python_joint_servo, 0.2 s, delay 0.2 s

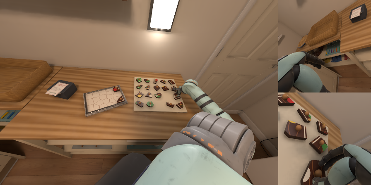R joints -26 48 36 105 54 -82 74, 249 -661 41, 0 0 -100, 44 -90 0, 24, tips 13 21 104, 20 57 105, 5 58 105. L joints -51 93 72 125 111 -76 52, 375 416 302, 0 0 -100, -100 0 0, 81, tips 13 10 103, 18 -89 104, 3 -90 105. Torso joints 233. Base. Head -42 42. Camera 123 -57 577, 46 -50 -73, -67 -74 9
right.servo_j([-0.460, 0.833, 0.625, 1.838, 0.945, -1.439, 1.294])
right.gripper.move(0.024)
right.move_thumb(0.013, 0.021, 0.104)
right.move_index(0.020, 0.057, 0.105)
right.move_middle(0.005, 0.058, 0.105)
left.servo_j([-0.888, 1.626, 1.262, 2.175, 1.934, -1.334, 0.901])
left.gripper.move(0.081)
left.move_thumb(0.013, 0.010, 0.103)
left.move_index(0.018, -0.089, 0.104)
left.move_middle(0.003, -0.090, 0.105)
torso.move(0.233)
base.move(0.000, 0.000, 0.000)
head.move(-0.737, 0.727)

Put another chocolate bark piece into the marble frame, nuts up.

right.servo_j([-0.451, 0.824, 0.609, 1.822, 0.924, -1.418, 1.285])
right.move_index(0.020, 0.058, 0.105)
right.move_middle(0.006, 0.058, 0.105)
head.move(-0.736, 0.727)
